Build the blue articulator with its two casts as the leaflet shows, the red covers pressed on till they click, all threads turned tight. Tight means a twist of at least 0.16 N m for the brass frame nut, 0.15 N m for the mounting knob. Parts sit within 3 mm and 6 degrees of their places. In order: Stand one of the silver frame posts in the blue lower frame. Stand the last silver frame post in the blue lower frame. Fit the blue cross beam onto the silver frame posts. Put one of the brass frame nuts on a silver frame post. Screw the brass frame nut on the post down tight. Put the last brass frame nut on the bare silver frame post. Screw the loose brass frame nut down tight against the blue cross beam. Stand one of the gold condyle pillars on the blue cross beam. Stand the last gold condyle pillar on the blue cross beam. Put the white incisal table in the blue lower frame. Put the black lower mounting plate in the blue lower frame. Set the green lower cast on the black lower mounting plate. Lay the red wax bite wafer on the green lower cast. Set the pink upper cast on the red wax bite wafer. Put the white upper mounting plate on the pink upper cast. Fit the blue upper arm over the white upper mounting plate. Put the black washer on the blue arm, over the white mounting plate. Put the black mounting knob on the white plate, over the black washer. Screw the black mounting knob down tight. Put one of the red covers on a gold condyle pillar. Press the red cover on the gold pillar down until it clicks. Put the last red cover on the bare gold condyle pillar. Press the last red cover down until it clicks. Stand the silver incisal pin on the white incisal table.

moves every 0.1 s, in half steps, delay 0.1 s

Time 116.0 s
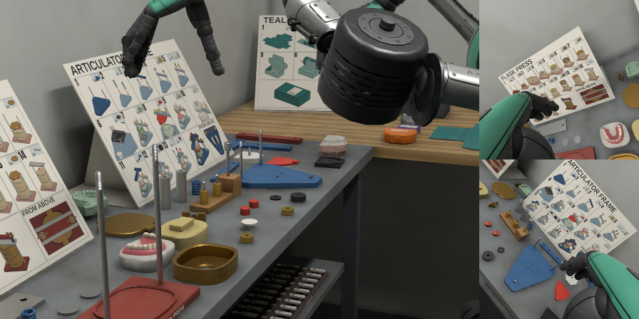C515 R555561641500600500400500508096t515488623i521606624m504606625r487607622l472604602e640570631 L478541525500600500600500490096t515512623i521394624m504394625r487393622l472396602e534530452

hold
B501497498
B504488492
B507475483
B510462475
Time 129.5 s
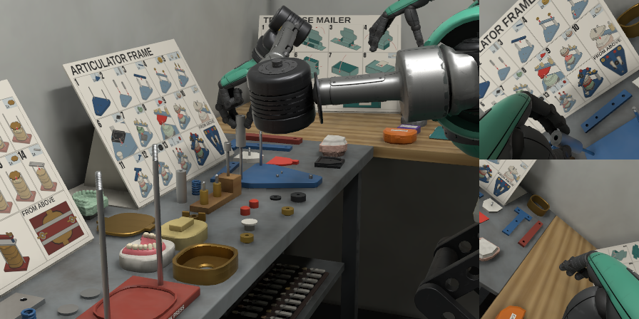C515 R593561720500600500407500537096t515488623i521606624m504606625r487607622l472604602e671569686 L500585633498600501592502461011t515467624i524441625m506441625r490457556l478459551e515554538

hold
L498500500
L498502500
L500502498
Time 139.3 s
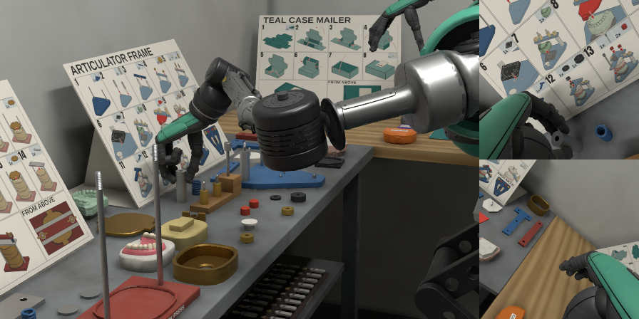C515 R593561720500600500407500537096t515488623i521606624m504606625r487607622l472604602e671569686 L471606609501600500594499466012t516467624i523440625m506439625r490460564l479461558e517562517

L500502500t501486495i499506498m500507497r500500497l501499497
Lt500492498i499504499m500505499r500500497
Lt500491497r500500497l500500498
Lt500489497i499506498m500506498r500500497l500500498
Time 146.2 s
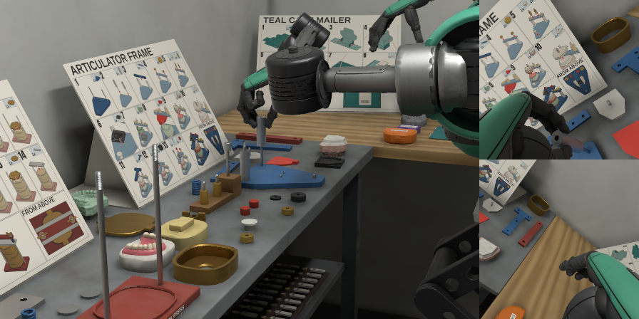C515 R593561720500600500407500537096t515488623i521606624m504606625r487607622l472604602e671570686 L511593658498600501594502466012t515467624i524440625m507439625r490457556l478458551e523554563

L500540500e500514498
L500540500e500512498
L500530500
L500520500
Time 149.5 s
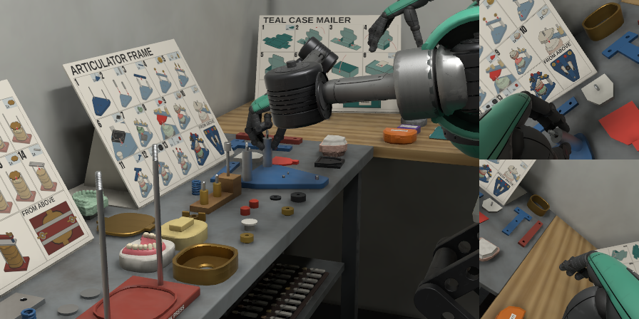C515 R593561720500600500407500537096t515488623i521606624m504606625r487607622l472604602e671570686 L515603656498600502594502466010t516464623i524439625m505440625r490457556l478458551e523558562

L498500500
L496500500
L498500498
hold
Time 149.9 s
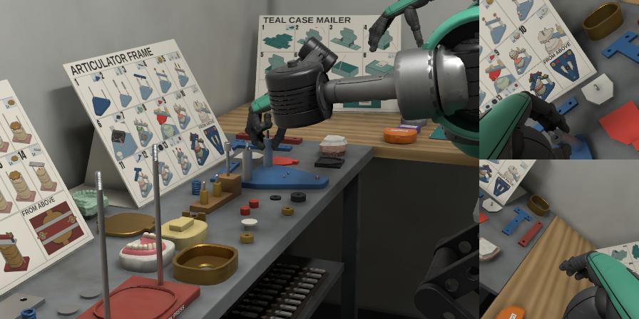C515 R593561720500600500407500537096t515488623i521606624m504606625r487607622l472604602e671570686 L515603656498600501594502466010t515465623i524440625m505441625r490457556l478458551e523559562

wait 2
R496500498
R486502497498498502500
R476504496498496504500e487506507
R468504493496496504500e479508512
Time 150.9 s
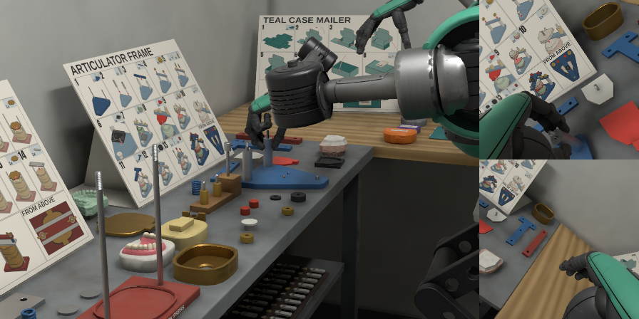C515 R582563718497600496405499532096t515488623i521606624m504606625r487607622l472604602e664571691 L515603656498600501594502466010t515465623i524440625m505441625r490457556l478458551e523558562

R433502480496492506500e460500523 Lt499488496i497511496
R432500478498492504500e460496523
R430500476498492504500e458492523
R432498474498492504500e460488521
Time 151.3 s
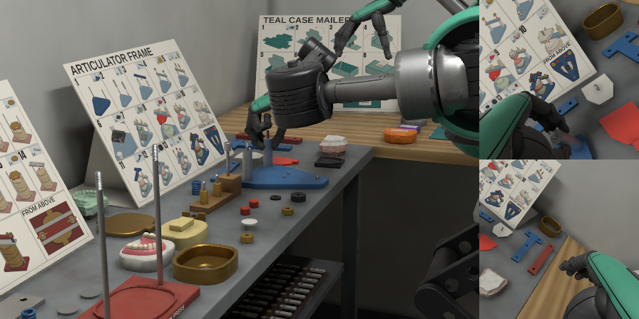C515 R568563713495600492404497527096t515488623i521606624m504606625r487607622l472604602e656569696 L515603656498600501594502466010t515465623i523440625m505441625r490457556l478458551e523558562

R434498474498494502500e460484521
R438498477500496500500e464482519
R442498479502496500500e466476517
R447498484504498500500e471476516
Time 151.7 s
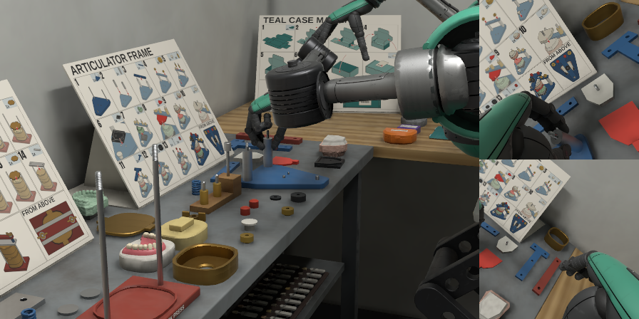C515 R555563708496599491403498523096t515488623i521606624m504606625r487607622l472604602e648564700 L515603656498600501594502466010t515465623i523440625m505441625r490457556l478458551e523558562

R455498488504502498500e475474514
R460500493504504498500e477472512
R468498499504504498500e485472509
R474500504506506499500e487474507
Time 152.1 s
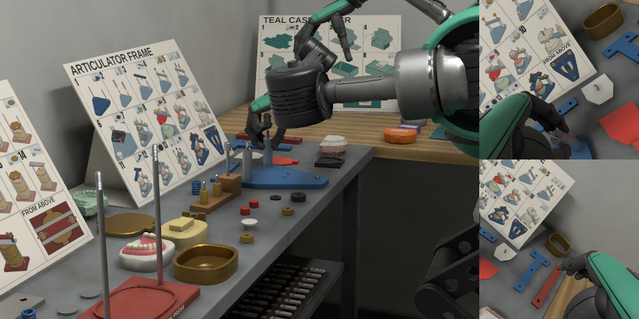C515 R546564707498600494403499524096t515488623i521606624m504606625r487607622l472604602e643558702 L515603656498600501594502466010t515465623i523440625m505441625r490457556l478458551e523559562

R481502508506508499500e492470505
R487504513504510498500e498472504
R493504517504510498500e502474502
R495502518504510500500e506476501
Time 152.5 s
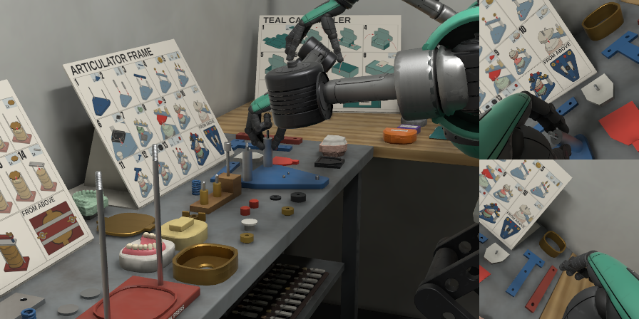C515 R543565709499600497404500530096t515488623i521606624m504606625r487607622l472604602e642552703 L515603656498600501594502466010t515465623i523440625m505441625r490457556l478458551e523559562

R498502518504510500500e510478499
R500504518502508498500e504482500
R503502516502508498500e504486500
R503502512502506500500e508492499
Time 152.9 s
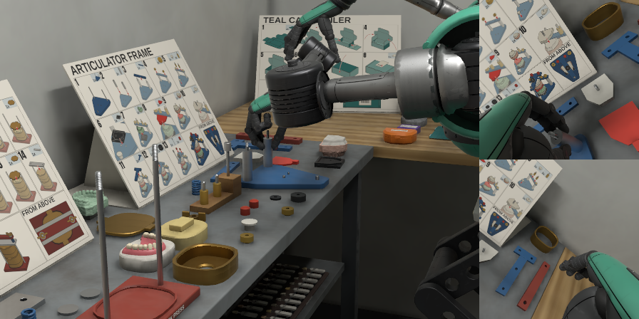C515 R542566713500600499407500536096t515488623i521606624m504606625r487607622l472604602e643549703 L515603656498600501594502466010t515465623i523440625m505441625r490457556l478458551e523559562

R501500508502504500500e508494499
R502500504500502500500
hold
hold
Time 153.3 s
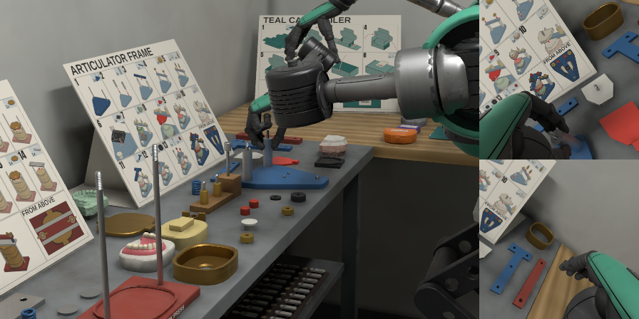C515 R543566715500600500408500538096t515488623i521606624m504606625r487607622l472604602e644548703 L515603656498600501594502466010t515465623i523440625m505441625r490457556l478458551e523558562

hold
hold
hold
R502498498 Lt499489497m501508496
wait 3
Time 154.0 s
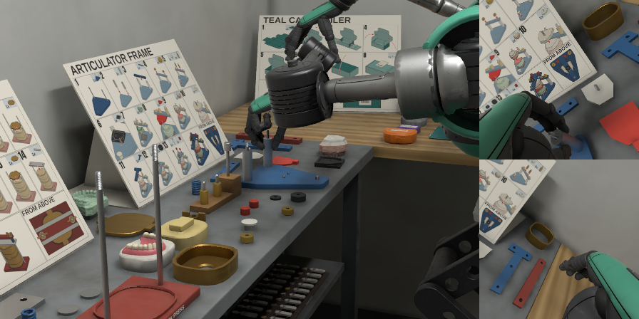C515 R543566715500600500408500538096t515488623i521606624m504606625r487607622l472604602e644548703 L515603656498600501594502466011t515466624i523440625m506441625r490457556l478458551e523558562

hold
Ri498500500m500487500r500495501
Ri496500500m500461491r500472499l501485506
R500498498i495500500m501443468r501440477l505454502
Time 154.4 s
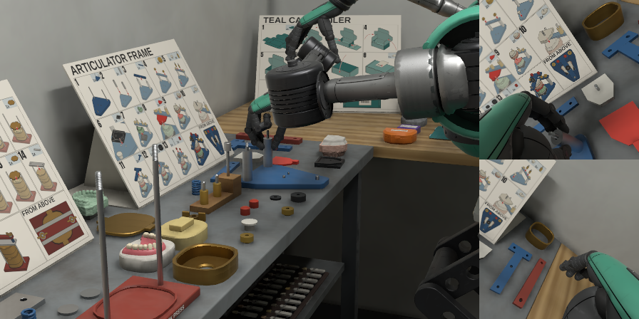C515 R543566715500600500408500538095t515488623i519606624m504590624r487598623l472601604e644548703 L515603656498600501594502466011t515466624i523440625m506441625r490457556l478458551e523558562

Rm502453454r502441452l507437478
Ri498500500m502477460r505466447l506452454
Rr503492467l504481457
Rm501499492r500499492
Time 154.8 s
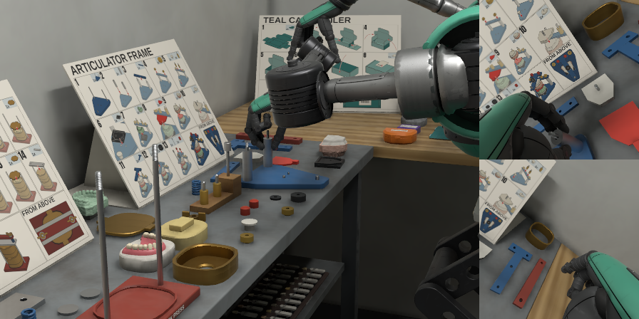C515 R543566715500600500408500538072t515488623i516605624m506544577r490540569l478538567e644548703 L515603656498600501594502466011t515466624i523440625m506441625r490457556l478458551e523558562

Rr500500498l501500496
Rr499500498l501500498 L500498498
hold
Rl500501498
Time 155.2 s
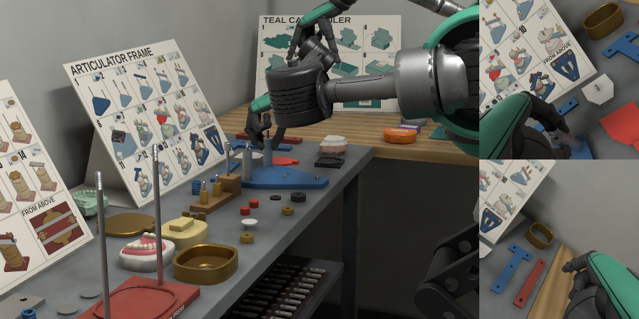C515 R543566715500600500408500538072t515488623i516605624m507543574r490540567l479539561e644548703 L514603656498600501594502466011t515466624i523440625m506441625r490457556l478458551e523558562

hold
Rt500503501i500497501 Lt500491498i499507498m500506498
Rt500509501i500492501 L502500498t500497499i500502499m500502499
Rt500511501i500489501 Lt500501500i500499500m500499500
Rt500512501i500488500 Lt500502500i499499500m500499500
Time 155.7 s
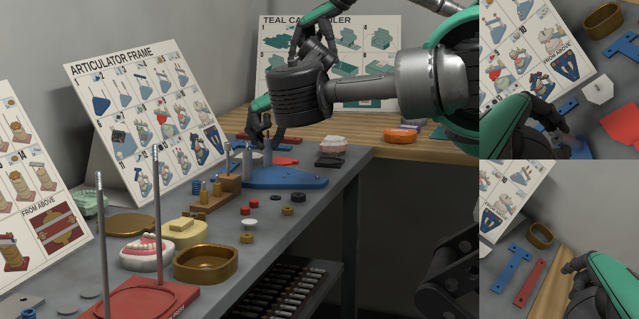C515 R543566715500600500408500538059t515496624i516597625m507543574r490540566l479539560e644548703 L515603656498600501594502466012t515467624i524439625m506439625r490457556l478458551e523558562

Rt500510497i499487491 Lt500502500i499498500m500498500
Rt500511491i500487485 Lt500503500i499498500m500498500
Rt500512484i500489484 Lt500506500i500494500m500493500r500501502l500501501
Rt500509485i501490490 Li500493500m500492500r500502504
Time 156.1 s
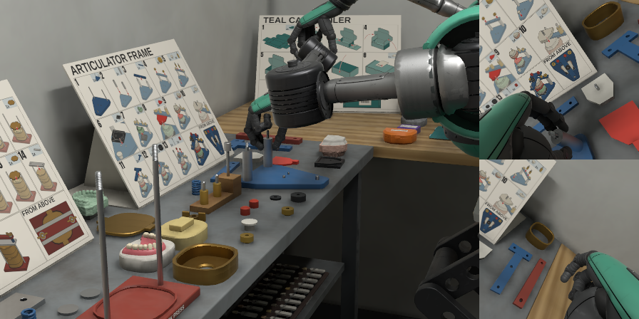C515 R543566715500600500408500538036t516511616i516580611m507543574r490540566l479539560e644548703 L515603656498600501594502466020t514470624i523435625m506436625r490457556l478459551e523558562

Rt501510490i501491496 Lm500494500r500503505l501502505
Rt501504496i501497499 Li500499500m500498500r500501506l501501504
Rt500503499i500497500 Lt501501500m500501500
Rt500504499i500498500 Lr500500504l501501503
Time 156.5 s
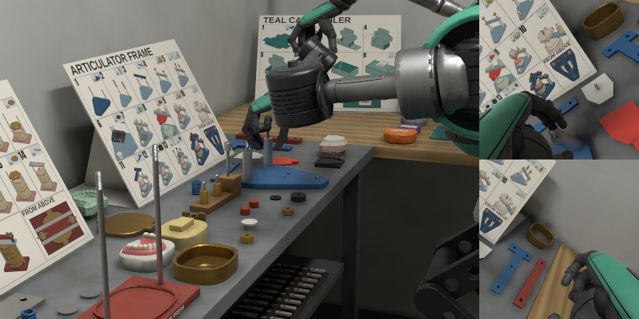C515 R543566715500600500408500538024t516519607i517573607m507543574r490540566l479539560e644548703 L515603656498600501594502466028t515474624i523431625m506431625r490459563l479460556e523558562

hold
Rt501504500 Lr500500502l500501502
Rt500501500i500497499r500500499l500500499 Ll500500502
Rt500501500i500500501r500501500 Lr500500501
Rt500502499i500498499r500500499
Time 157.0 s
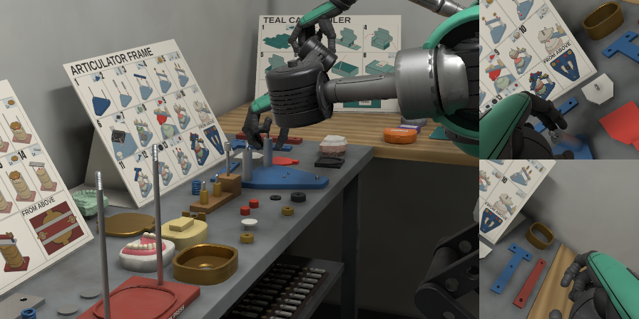C515 R543566715500600500408500538018t516523606i517569608m507543574r490540566l479539559e644548703 L515603656498600501594502466028t515474624i523431625m506432625r490460566l479461559e523558562

Rt501500500i500501500r500500501
Ri500501500
Rl500500501
L500494498
L500474498
R496500496 L498450496
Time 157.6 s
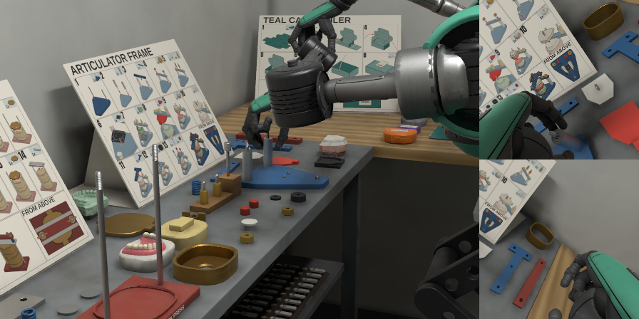C515 R543566715500600500408500538019t517523606i517570608m507543574r490540567l478539560e644548703 L515601656498600501594502466028t515474624i523431625m506432625r490460566l479461559e523558562

R482506478 L492434479
R465514457502498502500 L482434456
R445522435 L470452429e469480435
R432526422502498502500 L461470412e469488419
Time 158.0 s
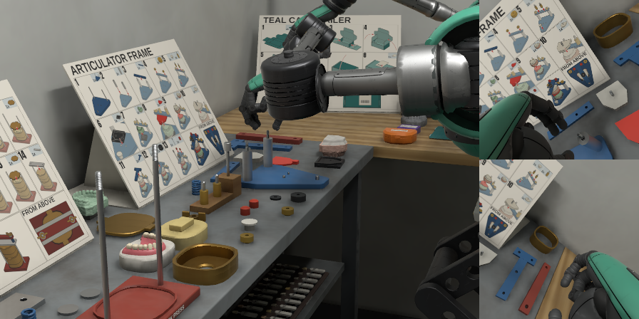C515 R536569707499600500407499537019t517523606i517570608m507543574r490540567l478539560e638553704 L512589648498600502594502466028t515474624i523431625m506432625r490460566l479461559e519553555

R427530418502496502500 L458480404498502498500e472496405
R427530418 L458484402e478500402
R429530416500496504500 L458486402e484500400
R429530416 L458484402498502500500e492498401
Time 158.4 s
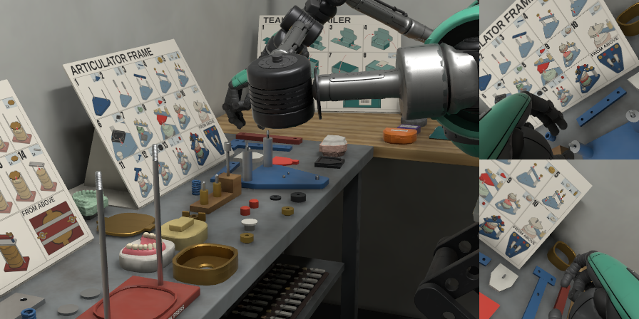C515 R521575690498600501406498535019t517523606i517570608m507543574r490540567l478539560e620562702 L503585628499600501594502465028t515474624i523431625m506432625r490460566l479461559e514553534

R429530416502496504500 L460484402e500498402
R429528418 L458484402e506496402
R429530418502496504500 L458488404e512496403
R429532418 L458486404498502498500e520496405
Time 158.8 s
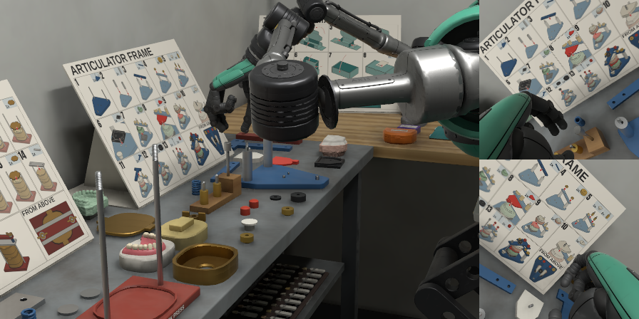C515 R506581673496600501406496533019t517523606i517570608m507543574r490540567l478539560e603568696 L494582608499600501593501464028t515474624i523431625m506432625r490460566l479461559e516552514

R434538422502498504500 L460484404e526494408
R442548429502498504500 L460486402e532492410
R453572444 L460486402e537492415
R465584459500498502500 L458484404498502500500
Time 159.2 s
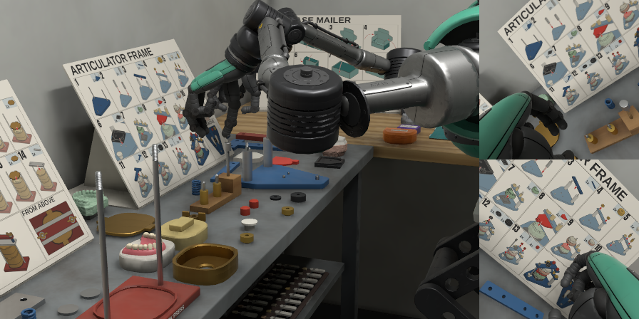C515 R494592658494600502405494531019t517523606i517570608m507543574r490540567l478539560e591573688 L486579587500600501593500463028t515474624i523431625m506432625r490460566l479461559e522551495

R478582476500498502500 L460484404
R489566487 L464488409
R497536494 L468488423
R500512498 L477490444500502500500
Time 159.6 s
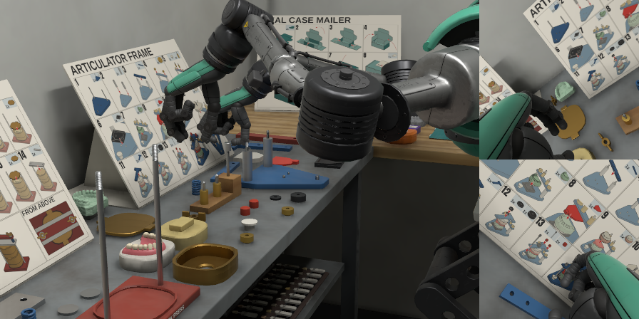C515 R491605654494600502405494531019t517523606i517570608m507543574r490540567l478539560e591578685 L478576569500600500593500462028t515474624i523431625m506432625r490460566l479461559e531549481

L488494471
hold
hold
hold
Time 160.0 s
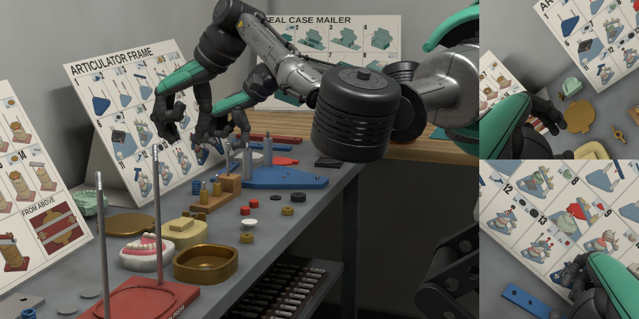C515 R491605654494600502405493531019t517523606i517570608m507543574r490540567l478539560e591578685 L477576565500600500592500461028t515474624i523431625m506432625r490460566l479461559e533549479

R500500500 L500500500
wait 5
R500500502
hold
hold
R502502500
R504518502
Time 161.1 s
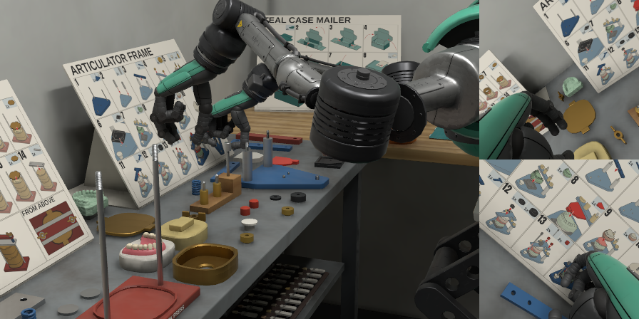C515 R490606655494600502405493531019t517523606i517570608m507543574r490540567l478539560e591578685 L477576565500600500592500461028t515474624i523431625m506432625r490460566l479461559e533549479

R505534506500498500500
R504540504
R502536502
R500532500
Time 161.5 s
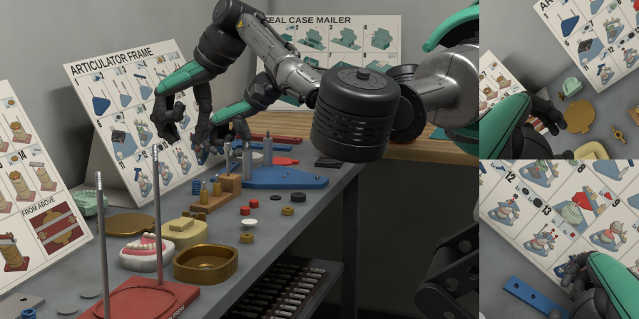C515 R491612655494600502405493530019t517523606i517570608m507543574r490540567l478539560e593581685 L477576565500600500592500461028t515474624i523431625m506432625r490460566l479461559e533549479

R500532500
R500526500
R500518500
R502510498
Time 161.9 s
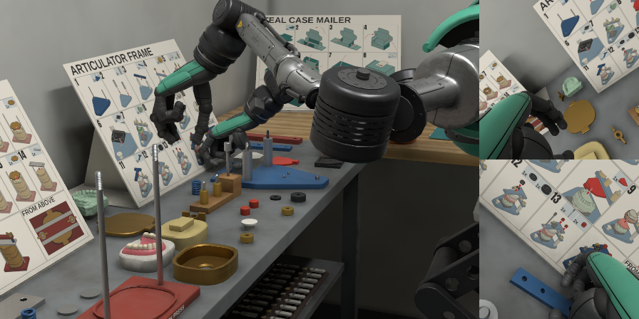C515 R491618655494600502405493530019t517523606i517570608m507543574r490540567l478539560e594582684 L477576565500600500592500461028t515474624i523431625m506432625r490460566l479461559e533549479

R502506498
hold
hold
hold
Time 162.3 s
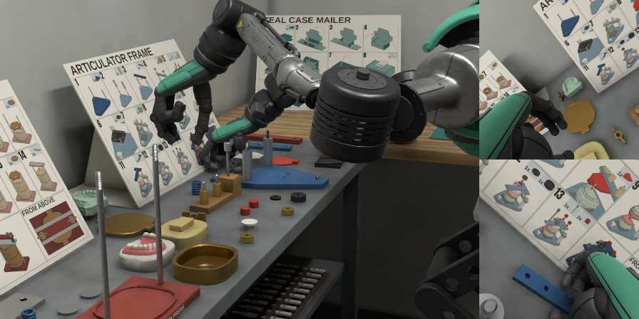C515 R491620655494600502405493530019t517523606i517570608m507543574r490540567l478539560e594583684 L477576565500600500592500461028t515474624i523431625m506432625r490460566l479461559e533549479

Rt500505500i500495500
hold
Ri501495500
Rt500502500i501495500
Ri501495500
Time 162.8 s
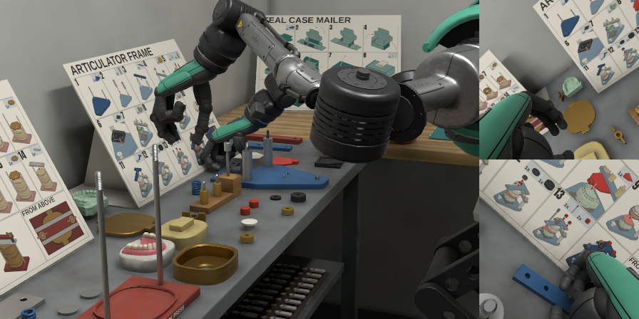C515 R491620655494600502405493530011t517528606i518565608m507543574r490540567l478539560e594583684 L477576565500600500592500461028t515474624i523431625m506432625r490460566l479461559e533549479

Rt500502500i500495500
Rt500503500i499500500
R500500500t500501499i500498499r500500499l501500499
R500502500t500504498i501495497m500500498r500500497l501500498
Rt501507497i502491496m500500497l501500497
R500502500m500500497r500500497
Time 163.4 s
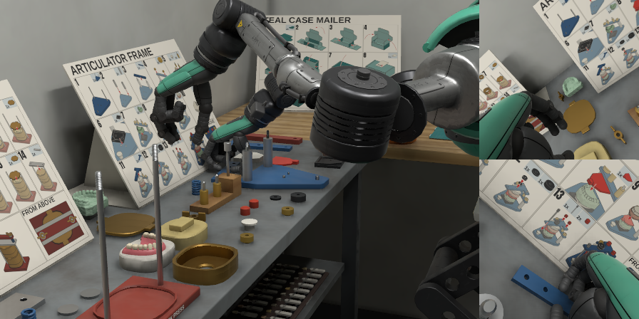C515 R491619655493600502405493530009t517529606i518562608m507543573r490540565l479539559e594583684 L477576565500600500592500461028t515474624i523431625m506432625r490460566l479461559e533549479

Rm500500497r500500497l501500497
Rm500500497r500500497
Rm500500497r500500497l501500498
Rm500500497r500500497l500500498
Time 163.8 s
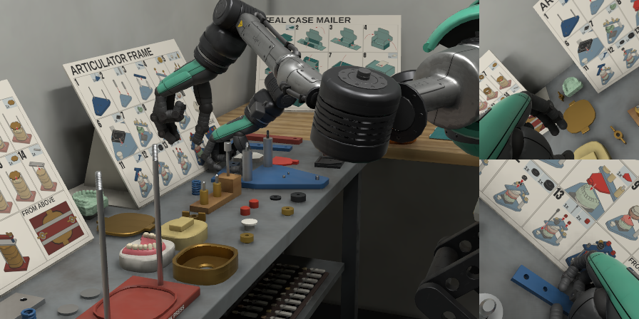C515 R491619655493600502405493530008t518530607i518562608m507544569r490540561l479539555e594583684 L477576565500600500592500461028t515474624i523431625m506432625r490460566l479461559e533549479

hold
Rm500500497r500501497l500500498
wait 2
R500500500i501491495m500501498r500501499l500501499
R500496500
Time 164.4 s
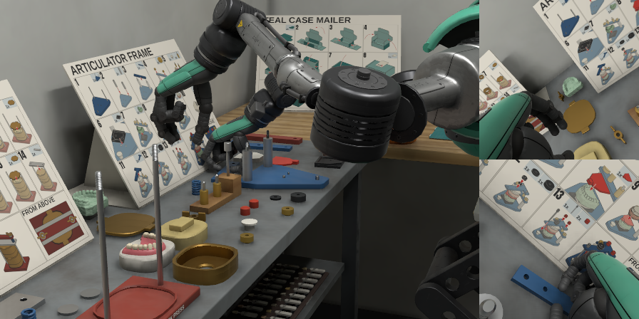C515 R491619655493600502405493530008t518530607i518562608m507544565r490540558l479539553e594583684 L477576565500600500592500461028t515474624i523431625m506432625r490460566l479461559e533549479

R500488500
R500478500m500501499r499501499l500501499
R500464500
R502452500
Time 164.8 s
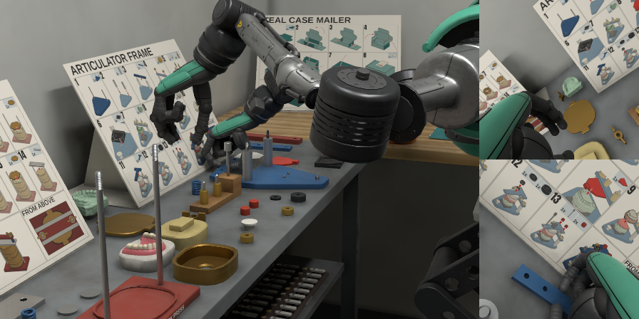C515 R491615655494600502405493530009t518530607i518562608m507545563r490542557l478541551e594582684 L477576565500600500592500461028t515474624i523431625m506432625r490460566l479461559e533549479

R506434497500502498500t500507496r500502499l500501500
R513422489
R526418480498506498500
R539422471498508496500
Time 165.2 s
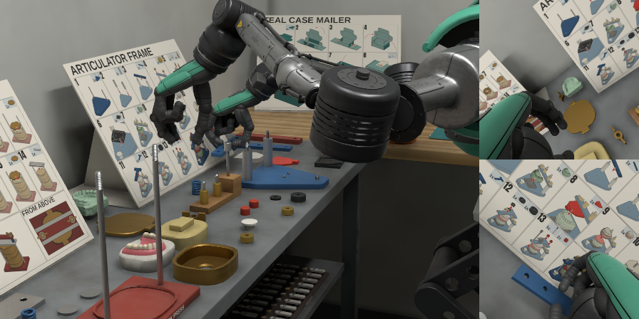C515 R494601653494600502405494532009t518530607i518562608m507545563r490543556l478542551e591578686 L477576565500600500592500461028t515474624i523431625m506432625r490460566l479461559e533549479

R549438464499510494500e488480503
R552458460499512494500e492486501
R549484464499512494500e496498500
R541502469499510494500e500506496
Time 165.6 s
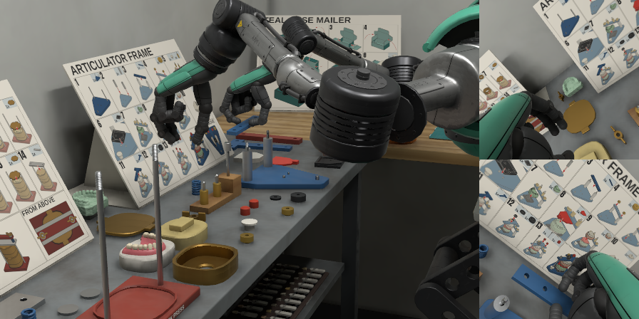C515 R504591646498600501408497539009t518530607i518562608m507545563r490543556l478542551e590575686 L477576565500600500592500461028t515474624i523431625m506432625r490460566l479461559e533549479

R524508482e500506498
R509502493
hold
hold
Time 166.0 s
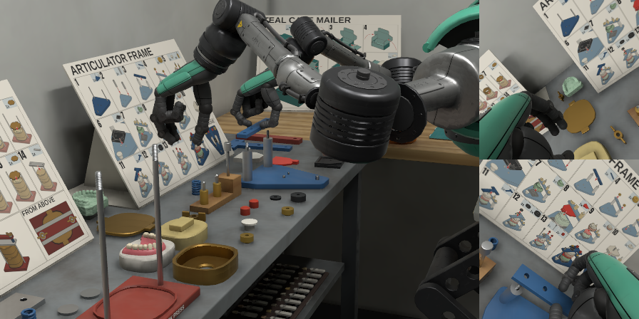C515 R508593644500600501409499541009t518530607i518562608m507545563r490543556l478542551e590576686 L477576565500600500592500461028t515474624i523431625m506432625r490460566l479461559e533549479

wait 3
R502502502498498500500t499507495i502492496
R502506502496496502500
R504508504494494503500
R504508504494492505500
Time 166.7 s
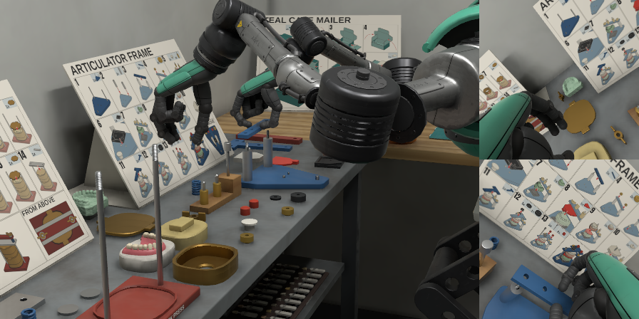C515 R508593644499600499408500540009t518530607i519563608m507545563r490543556l478542551e592577687 L477576565500600500592500461028t515474624i523431625m506432625r490460566l479461559e533549479

R504510504
R502512502498498502500
R500510500
R500508500
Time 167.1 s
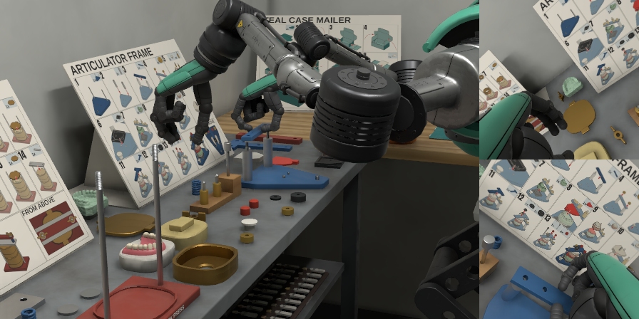C515 R508596644497600496407499537009t517530606i519563608m507545563r490543556l478542551e595578688 L477576565500600500592500461028t515474624i523431625m506432625r490460566l479461559e533549479

R502506500
R502506500
R502510500
R500500500
